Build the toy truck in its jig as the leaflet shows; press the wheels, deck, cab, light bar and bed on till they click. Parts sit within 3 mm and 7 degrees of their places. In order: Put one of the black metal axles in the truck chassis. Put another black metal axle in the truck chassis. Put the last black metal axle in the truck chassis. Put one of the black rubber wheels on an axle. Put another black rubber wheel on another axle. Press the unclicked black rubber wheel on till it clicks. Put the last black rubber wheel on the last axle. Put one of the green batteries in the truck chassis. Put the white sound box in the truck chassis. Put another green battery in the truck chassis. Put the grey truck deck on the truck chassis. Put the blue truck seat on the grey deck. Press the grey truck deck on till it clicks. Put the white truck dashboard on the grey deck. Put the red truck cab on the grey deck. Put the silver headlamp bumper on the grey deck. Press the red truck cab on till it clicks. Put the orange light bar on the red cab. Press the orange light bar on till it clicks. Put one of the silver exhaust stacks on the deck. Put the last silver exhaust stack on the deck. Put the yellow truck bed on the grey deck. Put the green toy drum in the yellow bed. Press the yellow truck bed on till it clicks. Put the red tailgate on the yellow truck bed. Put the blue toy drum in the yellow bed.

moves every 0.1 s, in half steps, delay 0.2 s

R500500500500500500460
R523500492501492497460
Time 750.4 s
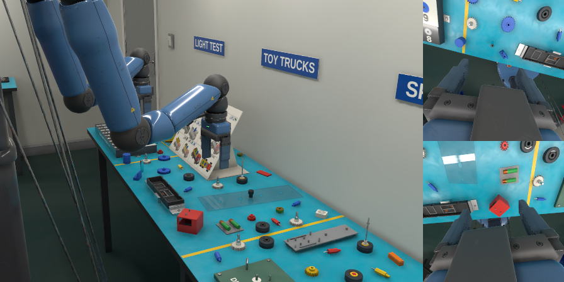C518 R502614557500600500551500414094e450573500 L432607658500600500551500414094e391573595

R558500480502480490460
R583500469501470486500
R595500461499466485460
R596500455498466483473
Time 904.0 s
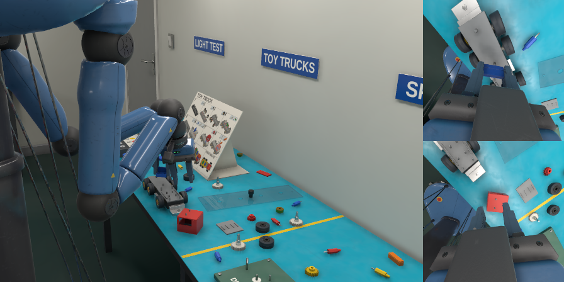C518 R479626548513597520599487498036e432610480 L458644603500600500599500485037e387602570

L515502465500462500500
L515504465500462500500
L513508466500462500500
L513510466499462498500
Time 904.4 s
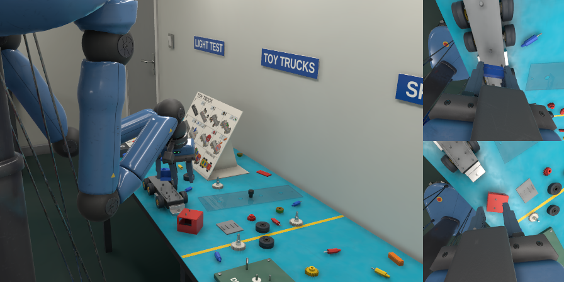C518 R479626549513597520599487498036e432610480 L461644597500600500599500511037e388602568

L512510467499466498500
L507504478500478500500
hold
hold
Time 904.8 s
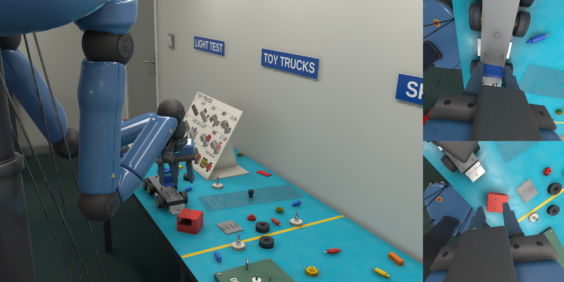C518 R479626549513597520599487498036e432610480 L464646589500600500593500538037e389602565

hold
hold
L500510500
L499520498
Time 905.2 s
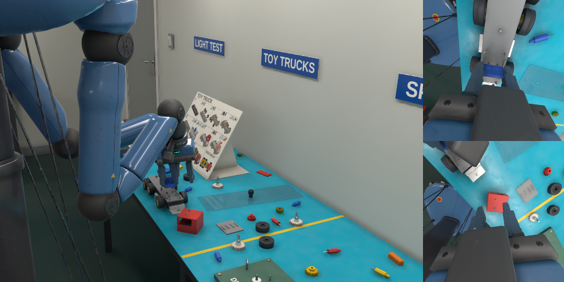C518 R479626549513597520599487498036e432610480 L464646588500600500591500541037e389602565

L499520498
L502516499
L500514500
L500514500
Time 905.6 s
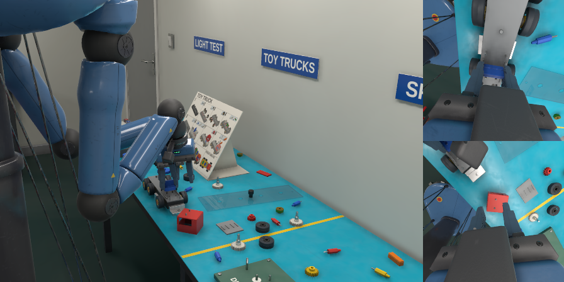C518 R479626549513597520599487498036e432610480 L464650588500600500591500541037e388603565

L500508500
hold
hold
L500500500500500500510
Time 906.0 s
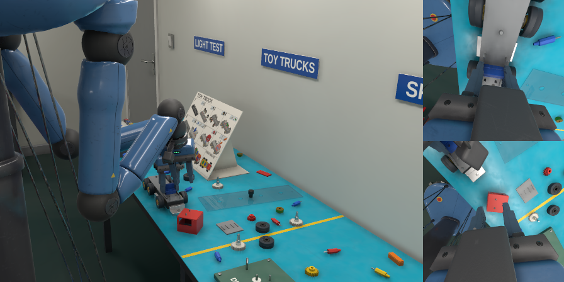C518 R479626549513597520599487498036e432610480 L464652588500600500591500541037e388603565

L500500500500500500508
hold
hold
L500486500
L500466500
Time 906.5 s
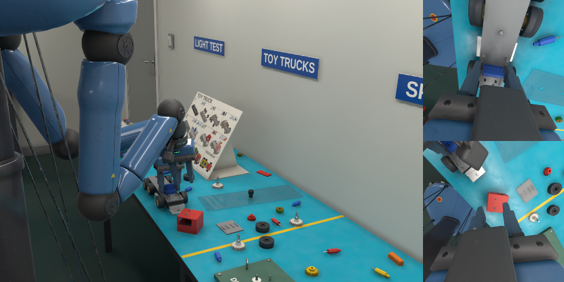C518 R479626549513597520599487498036e432610480 L464652588500600500591500541045e388603565

L489450508496504497500
L472446524494508494500
L451454540493512490500
L434468551493518488500
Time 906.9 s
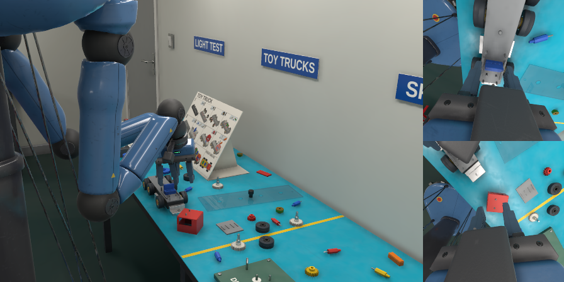C518 R479626548513597520599487498036e432610480 L463644589502600498592499539045e388603565

L425480558498520488505
L421490565504518491500
L420496563509518495500
L418496560510518497500
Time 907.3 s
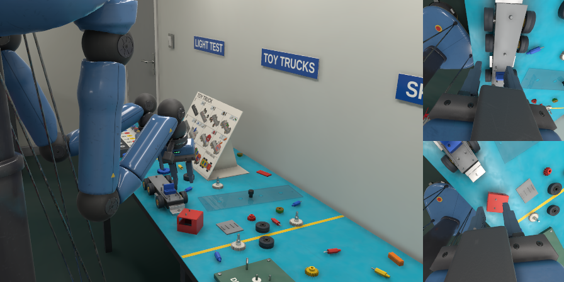C518 R479626549513597520599487498036e432610480 L446638603511599495596490525045e375607567

L414496555512518498500
L409494551513518500500
L407492543513520500500
L404492538514520501500
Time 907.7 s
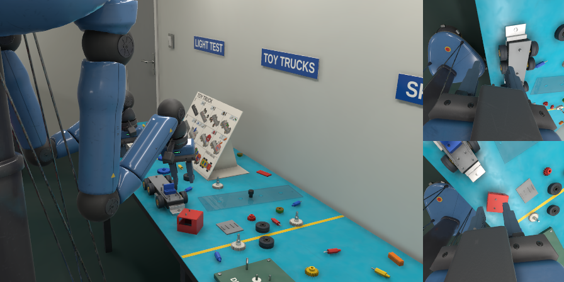C518 R479626549513597520599487498036e432610480 L429637614513599501598487512050e367609566

L402490530514518504500
L401488523514518504500
L400486517514520506500
L398484509514520509500
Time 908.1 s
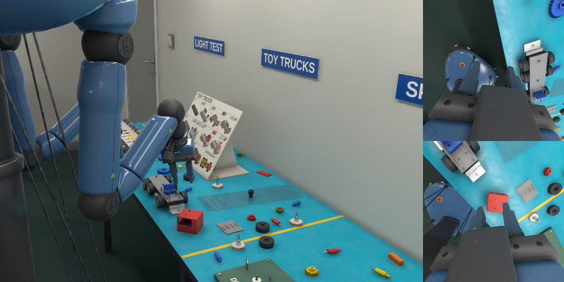C518 R479626549513597520599487498036e432610480 L407634622514599509599487496050e357611560

L397480503515520510500
L398478496515520510500
L407478487513520511500
L418478483511518512500
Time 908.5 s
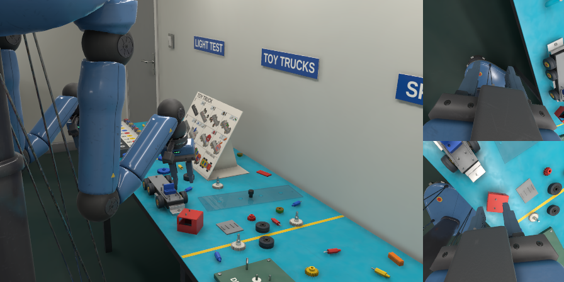C518 R479626549513597520599487498036e432610480 L385630623511598518598493479050e350611550

L441484486507512510500
L472494495
hold
hold
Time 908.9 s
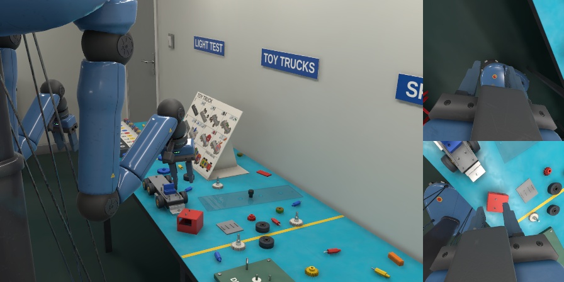C518 R479626548513597520599487498036e432610480 L369626620507597523595501468050e349610539

hold
hold
B501501499
B505507492
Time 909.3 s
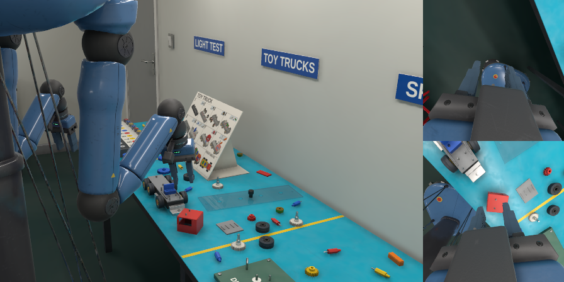C518 R479626549513597520599487498036e432610480 L369626620506597523595502468050e349610540

B512517479
B520528465
L498504508498500501500 B528537453
B533544445
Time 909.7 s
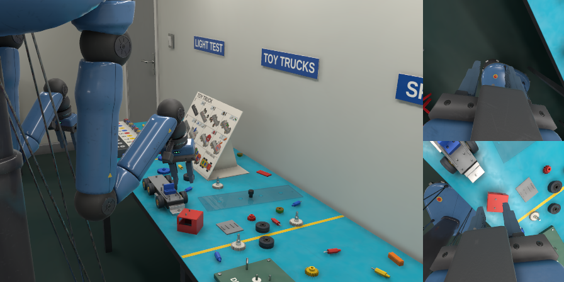C518 R479626549514597520599487493036e430610482 L373626625507597524593502464050e348610545

B536547441
B535545441
B532541446
B526534454
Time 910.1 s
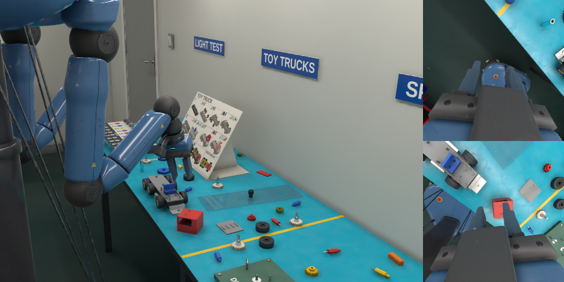C518 R477626557518597516596487477036e419610498 L386627651511597521586502449050e348610572

B519525466
B511514480
B504507491
B502510489
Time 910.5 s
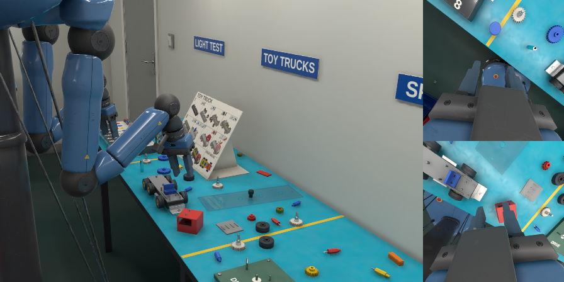C518 R478626562519597514593487465036e411610512 L399627667513597519579502438050e352610596

B505523475
B511538460
B515549449
B517556442
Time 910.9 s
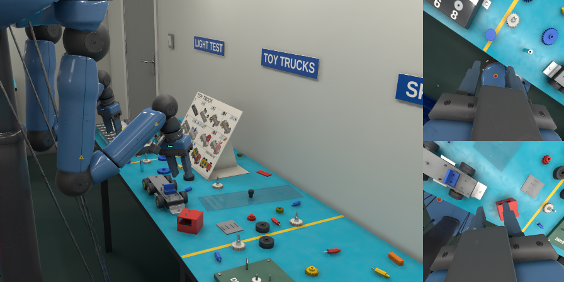C518 R476626560520597514590487459036e408610516 L404625669514597520575503434050e353610603

B518557440
B518554442
R502502492500500500500 B516547447
R503502494 B512538456
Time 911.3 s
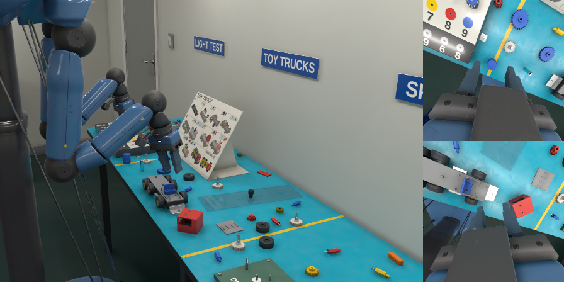C518 R469626570522597509582486444036e394610535 L416627690518597516562502422050e354610630

B508527469
B503513485
B500506493
B498510489
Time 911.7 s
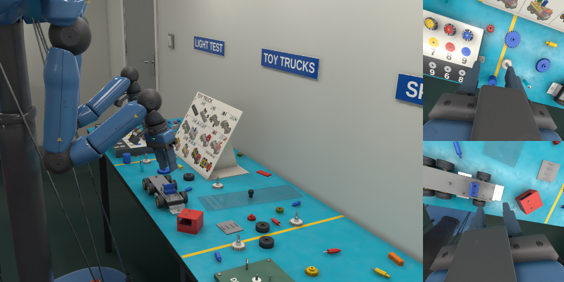C518 R465626574523597506574486435036e385610550 L428627700519597514552502415050e360610650

B498521478
B498532468
B498541460
B497547454
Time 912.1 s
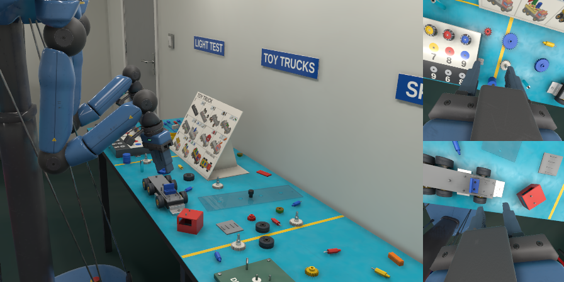C518 R461627573523597505570487430036e379610558 L431626701520597514546503411050e360610659

B497550450
B498550449
B498547450
B498542455
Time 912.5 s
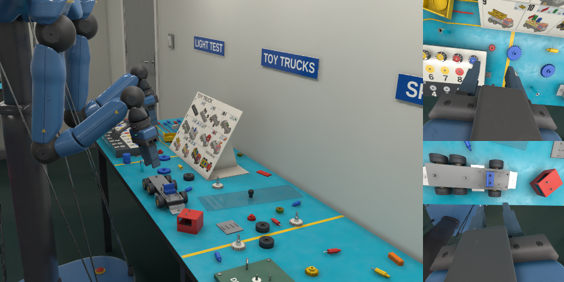C518 R449626582524597501559486420036e366610577 L439626713522597510533502406050e363610680

B498535462
B498528471
B499518481
B499507492
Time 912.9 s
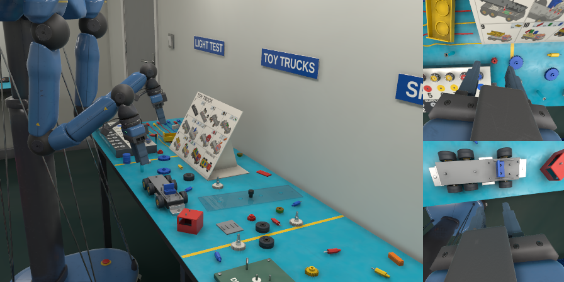C518 R441626588524597498549486414036e358610593 L447627719523597507521502402050e367610696

hold
hold
hold
hold
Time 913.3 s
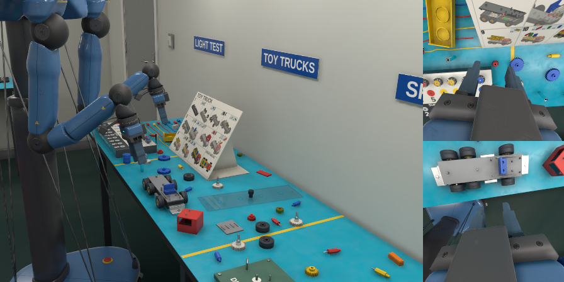C518 R440626588524597498547486413036e357610595 L448626719523597507520502402050e368610698

hold
hold
hold
hold
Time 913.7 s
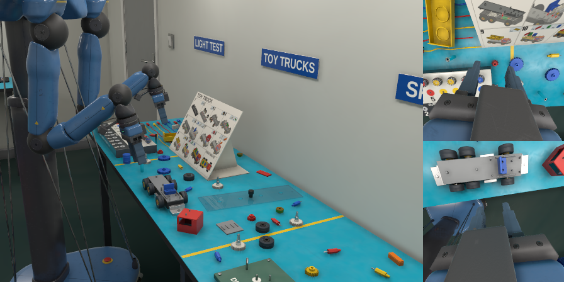C518 R440626589524597498547486413036e357610595 L448626719523597506520502402050e368610697

L512510530505512504500
L524524566509522509500
L528530590508528511500
L524530600509532513500
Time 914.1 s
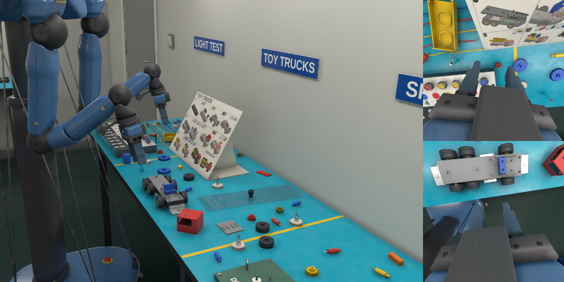C518 R440626588524597498547486413036e357610595 L449628724521597508514505401050e370610698

L515526605509532513500
L507522605508532514500
L496518607505532513500
L490516608504532512500
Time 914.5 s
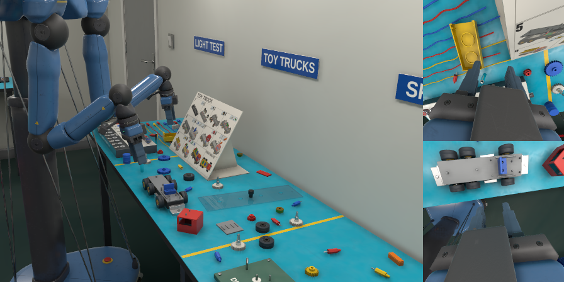C518 R440626588524597498547486413036e357610595 L454635746514599509489511401050e383611702

L483514609504532512500
L475512606502530512500
L470510605501530511500
L471512602498530510500
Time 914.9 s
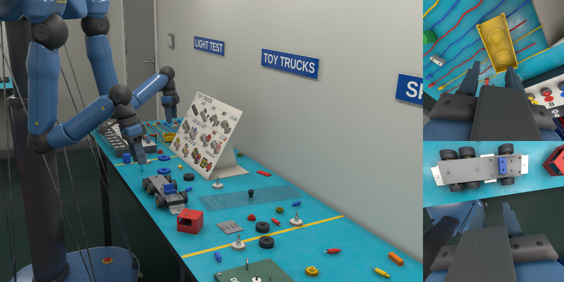C518 R440626588524597498547486413036e357610595 L450638773506600508462510408050e395609715

L490522600498528508500
L511530601497526504500
L522534600496526505500
L523534599496526505500
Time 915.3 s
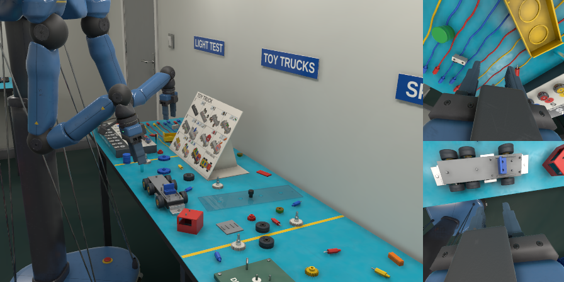C518 R440626588524597498547486413036e357610595 L447642793502600505444505417050e400606725

L517528591496524502500
L508522578496522500500
L504510546
L503502514500504500500
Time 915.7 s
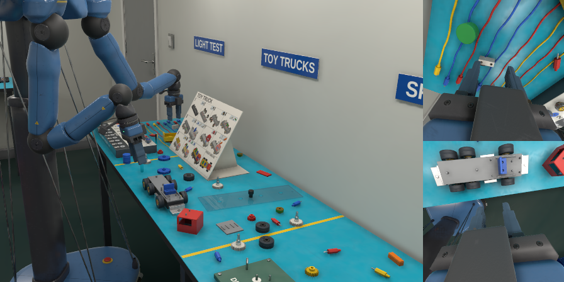C518 R440626588524597498547486413036e357610595 L451650813500600501430500429050e408596743

L502500499
hold
hold
hold
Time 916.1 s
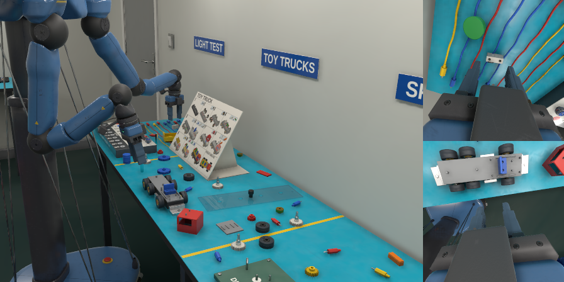C518 R440626588524597498547486413036e357610595 L452650817500600500427500432050e410592749

L503526496
L502552492502498499500
L501550493
L501534497
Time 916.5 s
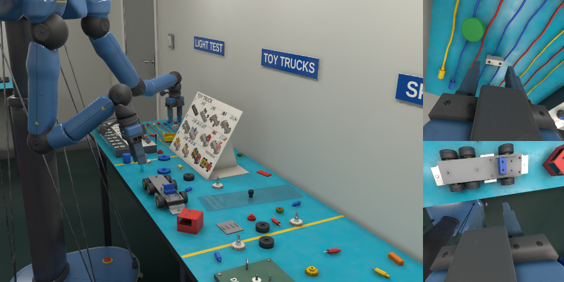C518 R440626588524597498547486413036e357610595 L452656816500600500427500431050e410593748

L500520500
L500510500
hold
hold
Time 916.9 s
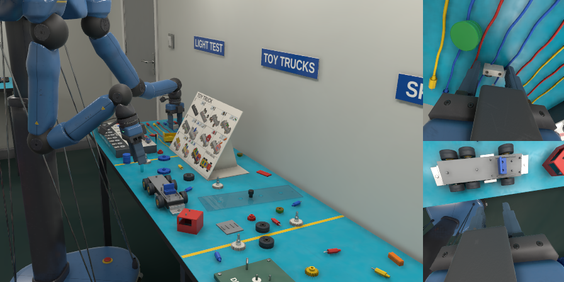C518 R440626588524597498547486413036e357610595 L452662816500600501428500431050e410593748

L500498500500500500460
L500500500500500500460
L500500500500500500460
L500498500500500500460
hold
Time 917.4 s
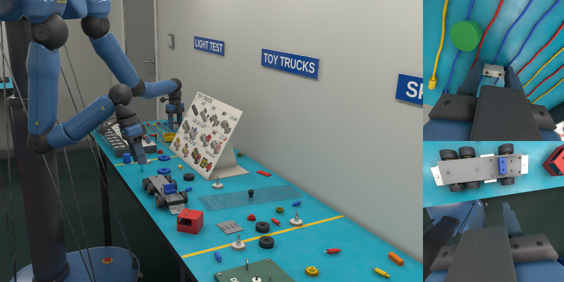C518 R440626588524597498547486413036e357610595 L452662816500600501428501431040e410593748

hold
hold
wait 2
R478520501500500509500 L500476500
R456542503502500517500 L500450496
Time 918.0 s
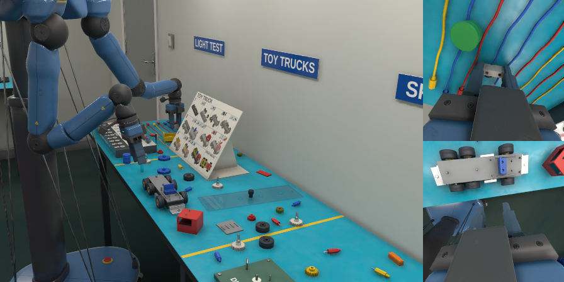C518 R440626588524597498547486413036e357610595 L452662816500600501428501431037e410593748

R441554504502500521500 L499440473505500502500
R434556504503502523500 L501440447515500503500
R437550502502502521500 L499446426522498502500
R446540502501500518500 L491454412523496501500
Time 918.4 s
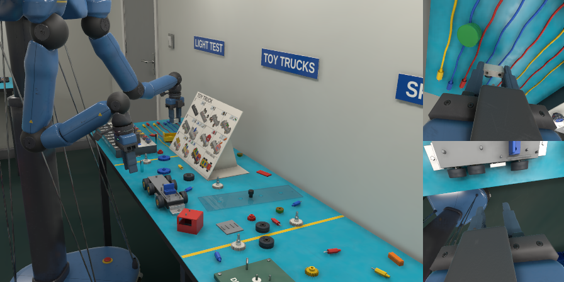C518 R430636589511599499548494413036e351608595 L452651812500600504428503431037e409595745

R467522502501500511500 L482456407522496499500
R489506501 L478454408520496499500
L488462406518496499500
L504474402513496500500
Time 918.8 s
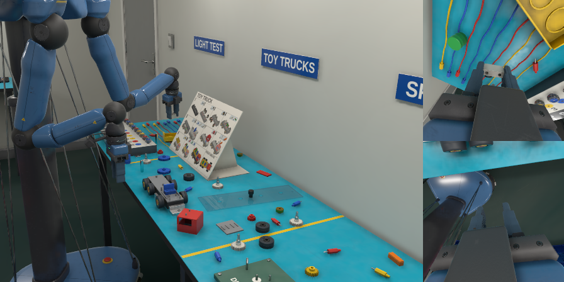C518 R421643589500600500548500412036e344606596 L450640793500598522429515431037e401606725

L518486397512498501500
L524494396510500502500
L521496396509502500500
L514494395510502497500
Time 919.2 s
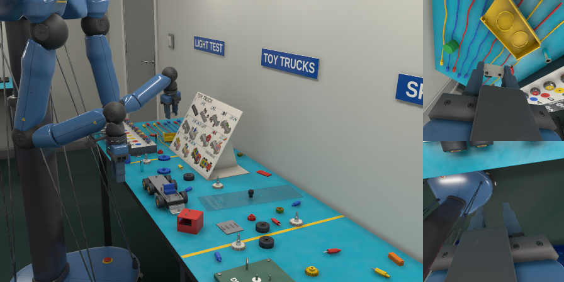C518 R421643590500600500548500412036e344606596 L452635768499594534431524432037e391610708

L504490393511500494500
L495486394511500494500
L485482397511502492500
L482482399512502489500
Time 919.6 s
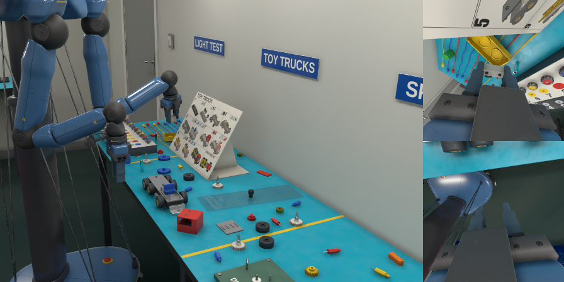C518 R421643590500600500548500412036e344606596 L453632745502591542431532435037e381611701

L490484401509504486500
L507488403503508485500
L538502409498510488500
L566516415493512490500
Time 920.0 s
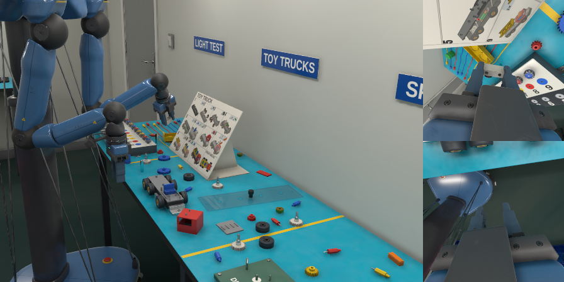C518 R421643590500600500548500412036e344606596 L452628723513587548433543440037e372610702

L576520414489514492500
L573516408487514493500
L566512403487514493500
L558512401488514495500
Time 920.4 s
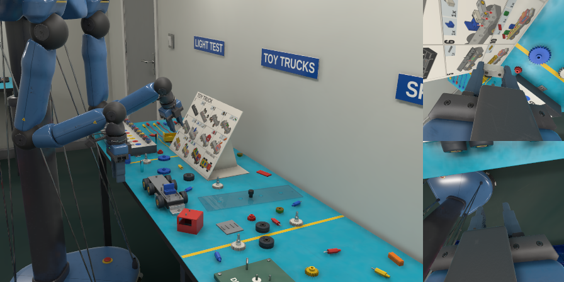C518 R421643590500600500548500412036e344606596 L465631706522588542431544443037e379611702

L552510397486514496500
L547506393486514496500
L539504391486512496500
L534504389487512498500
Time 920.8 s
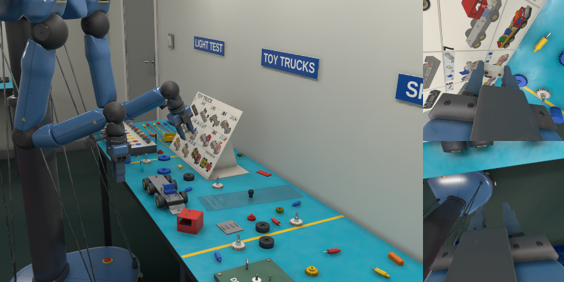C518 R421643590500600500548500412036e344606596 L478634681529591530426542447037e394610695

L526502388487512498500
L518500386486512499500
L511496385487512500500
L505494386488510502500
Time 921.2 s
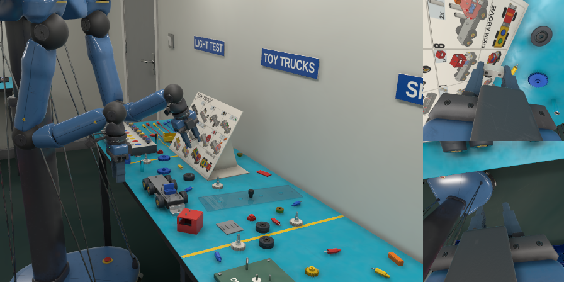C518 R421643590500600500548500412036e344606596 L484634656533592519422538450037e402608687

L498494386488510502500
L493494386488510502500
L486490389488510502500
L479488389488510502500
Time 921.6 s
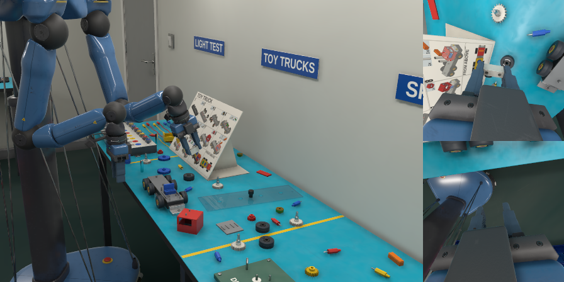C518 R421643590500600500548500412036e344606596 L483633631533594509418533453037e408604677

L474488392488510504500
L470490393489510506500
L468502397491508509500
L469520401495506516500
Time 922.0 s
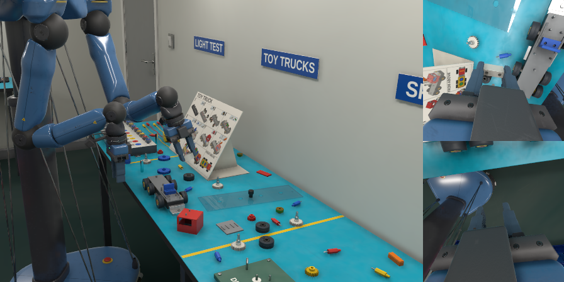C518 R421643590500600500548500412036e344606596 L479631610531595500415527456037e410600669

L472542410500506525500
L475556423503504530500
L471556438504500529500
L469546455505498527500
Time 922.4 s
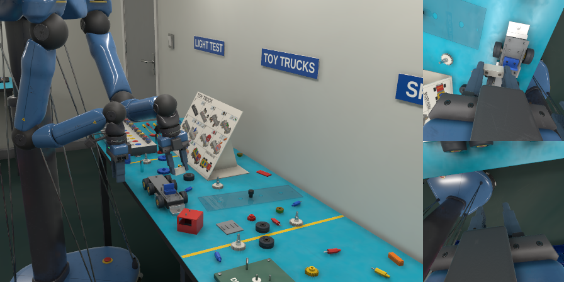C518 R421643590500600500548500412036e344606596 L472637589516599497410514460037e415592656

L478526476502500517500
hold
hold
hold
